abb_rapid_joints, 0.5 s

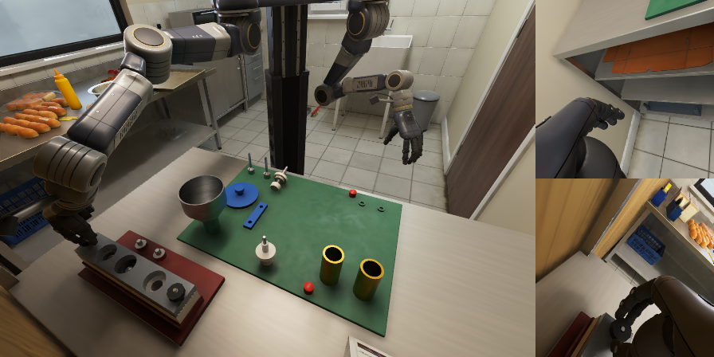R joints 48 89 -123 26 83 -85 109, 479 -656 922, 0 -1 -100, -61 -79 0, 22, tips 13 28 124, 24 65 125, 6 65 125, -10 42 56, -22 41 51. L joints 18 -23 10 130 18 -78 -25, 302 269 833, -9 0 -100, -100 0 9, 96, tips 15 12 123, 21 -106 124, 4 -106 125, -13 -107 122, -28 -104 102. Torso joints 591. Base. Camera 898 -341 1321, -76 17 -63, 26 96 -6
T_ROB_R: MoveAbsJ [48.3,88.9,-122.8,26.2,83.0,-84.8,108.5], vmax, fine, tool0;
T_ROB_R: g_MoveTo 22.1;
T_ROB_R: Set_thumb [13.3,28.1,124.1];
T_ROB_R: Set_index [23.7,64.9,124.7];
T_ROB_R: Set_middle [6.4,65.5,124.7];
T_ROB_R: Set_ring [-9.9,42.2,56.3];
T_ROB_R: Set_little [-21.7,41.3,51.1];
T_ROB_L: MoveAbsJ [17.8,-23.2,9.6,129.7,17.5,-77.8,-25.1], vmax, fine, tool0;
T_ROB_L: g_MoveTo 96.0;
T_ROB_L: Set_thumb [15.1,12.0,123.1];
T_ROB_L: Set_index [21.1,-105.7,124.2];
T_ROB_L: Set_middle [4.0,-106.2,125.3];
T_ROB_L: Set_ring [-12.5,-106.9,121.5];
T_ROB_L: Set_little [-28.1,-104.4,102.2];
Set_torso [591.1];
Set_base [0.0,0.0,0.0];

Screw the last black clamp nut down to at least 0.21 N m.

T_ROB_R: MoveAbsJ [45.4,87.1,-121.9,18.9,83.8,-87.6,107.9], vmax, fine, tool0;
T_ROB_R: g_MoveTo 29.8;
T_ROB_R: Set_thumb [13.8,24.7,124.5];
T_ROB_R: Set_index [23.6,68.7,125.1];
T_ROB_R: Set_middle [6.4,68.6,125.2];
T_ROB_R: Set_ring [-10.0,42.1,56.4];
T_ROB_R: Set_little [-21.2,41.0,51.4];
